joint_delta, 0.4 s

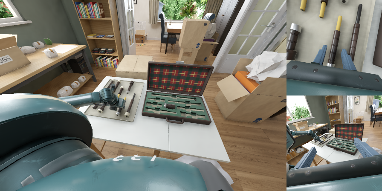R joints -21 37 58 128 -49 81 -48, 296 -319 341, 50 86 -7, 86 -50 6, 110. L joints -9 70 -13 125 -144 71 63, 391 390 44, 43 17 -89, 35 -94 -2, 42. Torso joints 356. Base. Head 30 43. Camera 101 42 539, 63 37 -68, 50 -86 0

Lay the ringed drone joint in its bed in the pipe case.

L529458466453473487472500 E500500
